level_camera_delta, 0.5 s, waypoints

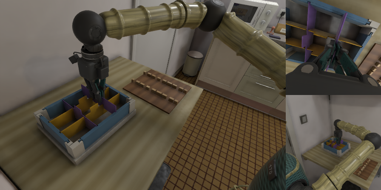R -130 369 432, 0 100 -1, 59 1 81, 3. Camera 471, 6 63 77, 100 -10 0

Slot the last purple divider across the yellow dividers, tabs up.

R500528500500500500510
